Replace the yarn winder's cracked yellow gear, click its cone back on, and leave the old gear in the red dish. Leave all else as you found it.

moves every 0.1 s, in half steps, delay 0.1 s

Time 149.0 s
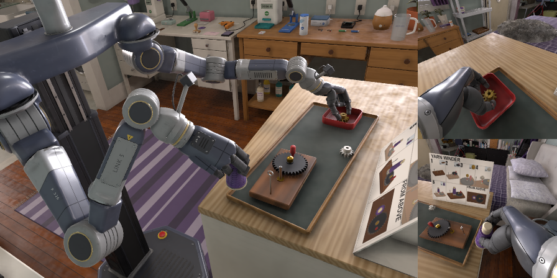C534 R501614383532586539578500437027t516525624i523568626m504568625r490543556l478541551e426633359 L602657488529585456417499444023t515480624i515427626m507457568r490458560l478460554e495622531

L502464501m500500506r500500504l500500502
L497442489500502500500r500500502l500500502
L492432470502504501500r500500502
L484448438503506502500r500500502e526472490
L475474413503508504500r500500502l500500502e529480477
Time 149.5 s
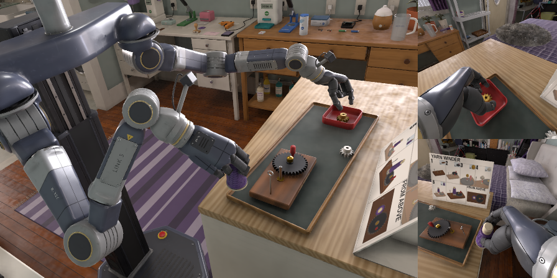C534 R501614383532586539578500437027t512526623i523567626m504570626r490543556l478541551e426633359 L600643481528586456416500446023t515480624i515426626m507457574r490459565l478461558e498616532

Rt507542480m501479491 L472492399503510504500r500501501e530488466
L470498398503512502500r500501501l501500501e532490459
L468500397503512502500e536488452
L469502400503510504500e537486445
L474520412503508504500e532494442
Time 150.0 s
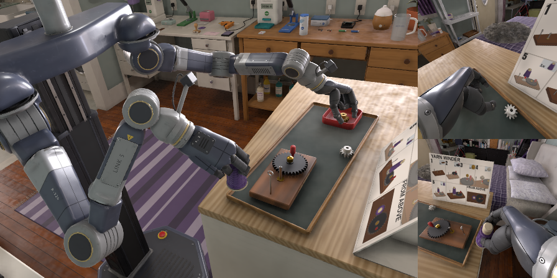C534 R501614383532586539578500437028t512526623i524567626m505569626r490543556l478541551e426633359 L591642453522587457411499455023t515480624i515426626m507457574r490460566l479461559e504615523

L479538431503506502500e523504446
L488548459502504501500e514510459
L496542486e508508473
L500526500
hold
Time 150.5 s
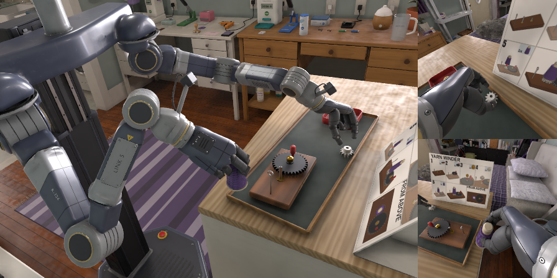C534 R501614383532586539578500437028t512526623i524567626m505569626r490543556l478541551e426633359 L588651442520588457410500457023t515480624i515426626m507457574r490460566l479461559e505618517

hold
Rt508542480i497474489
hold
hold
L505512503500502500500
L510520503
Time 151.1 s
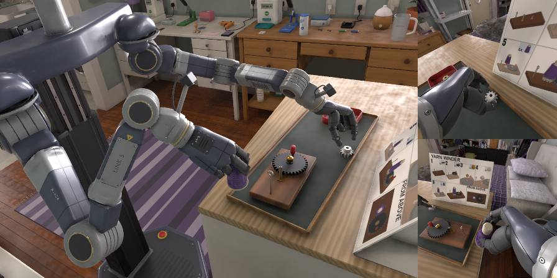C534 R501614383532586539578500437027t513526623i526566625m505569626r490543556l478541551e426633359 L588651442520588457410500457023t515480624i515426626m507457574r490460566l479461559e505619517

L508526502500502500500
L506528501
L502526501
Rt509542480 L501522503
hold
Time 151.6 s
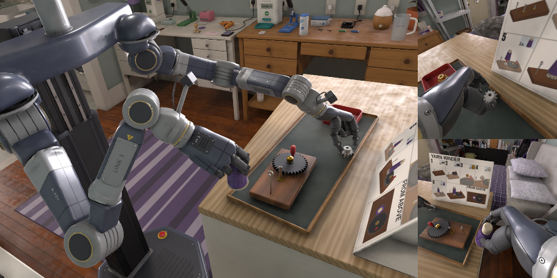C534 R501614383532586539578500437027t513526623i526566625m505569626r490543556l478541551e426633359 L589657442519588457409500458023t515480624i515426626m507457574r490460566l479461559e504621516

L501506503
hold
hold
hold
Lt500495500i500507499
hold
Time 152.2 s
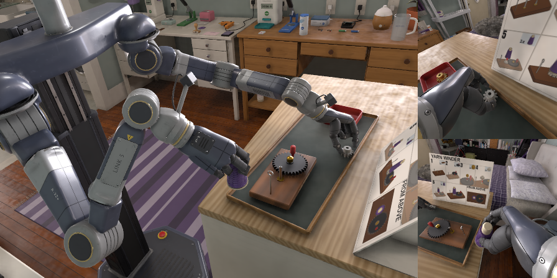C534 R501614383532586539578500437027t515525624i526566625m505569625r490543556l478541551e426633359 L589658442520588457409500458022t515479624i515428626m507457574r490460566l479461559e504621516

Li500506500
Lt500496500i500504500
Lt500496500i500504500
Lt500496500i500505500
Lt500496500i500504500
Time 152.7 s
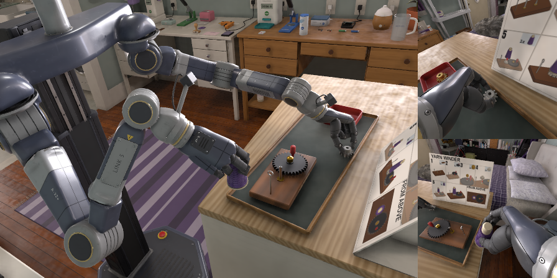C534 R501614383532586539578500437027t515525624i526566625m505569625r490543556l478541551e426633359 L589658442520588457409500458011t515472624i515436625m507457574r490460566l479461559e504621516

Lt500496500i500505500
Lt500497499i500504499
Lt501490497i502511496m500500498r500500498l500500498
Lt502482494i503518493m500500497r500500497
Lt502480493i503518493m500500497l500500497
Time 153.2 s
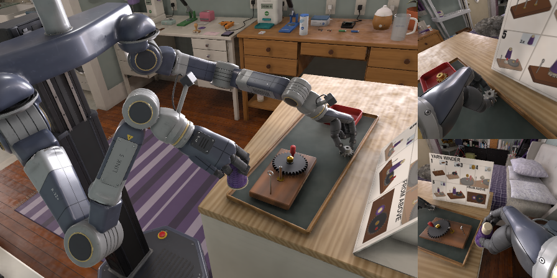C534 R501614383532586539578500437027t515525624i526566625m505569625r490543556l478541551e426633359 L589658442520588457409500458008t515471624i516439625m507456572r490460564l479460558e504621516

Rt507543480i494474489 L501492503t502480494m500500497r500500497
L501476503m500500497r500500497l501499498
L494454499t501481494m500500497r500500497l501499498e519472490
L483436493m500500497r500500497l500499498e523464492
L461436483e520470488
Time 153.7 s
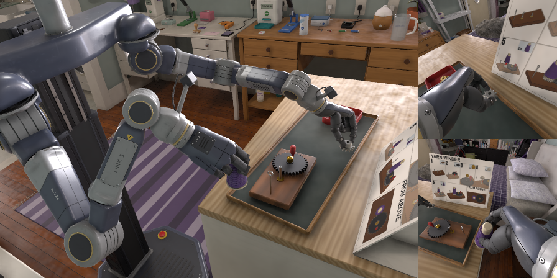C534 R501614383532586539578500437027t516525624i524567625m505568625r490543556l478541551e426633359 L588648441520588457409500458007t515470624i516439625m507456568r490460560l479459554e505617517

L437450469m500500497r500499497l500500498e517480482
L421462461e516488475
L415470459m500500497l500499498e519490467
L412476457e521490459
L412478457499498502500m500499498r499499499e525488447
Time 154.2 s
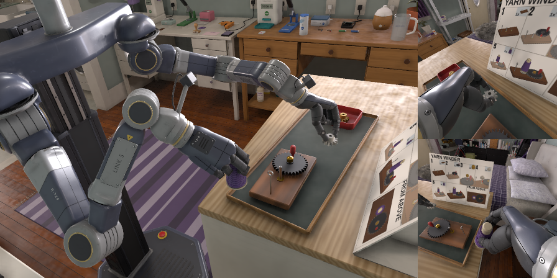C534 R501614383532586539578500437027t517525624i524567625m505568625r490543556l478541551e426633359 L567637431520588457409500458007t515470624i516439625m507456564r490459557l478458552e506616517

L412478457e528486438
Rt504543480m501482493 L410478456e531482428
L412478457r500499499l500500499e532480419
L413480458e532478410
L422494463
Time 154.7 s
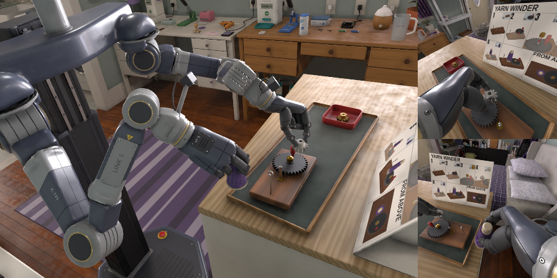C534 R501614383532586539578500437028t516525624i524567625m506568625r490543556l478541551e426633359 L543630418520588457410500457008t515470624i516439625m507455563r490458556l478458551e510615507

L440520471502500501500
L463538484
L484540496
L496532503
hold
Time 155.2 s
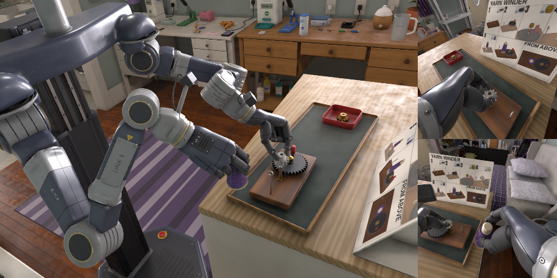C534 R501614383532586539578500437028t516525624i524567625m506568625r490543556l478541551e426633359 L533637414520588458410500457008t515470624i516439625m507455563r490458556l478458551e509619502

L501506503
hold
hold
hold
hold
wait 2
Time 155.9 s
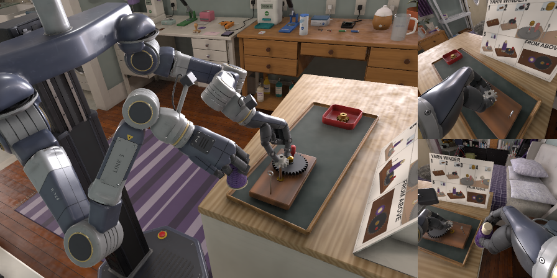C534 R501614383532586539578500437028t516525624i524567625m506568625r490543556l478541551e426633359 L533637413520588458410500457008t515470624i516439625m507455563r490458556l478458551e509619502

L501504507
hold
Rt503543480m500481492
L503502504
hold
hold
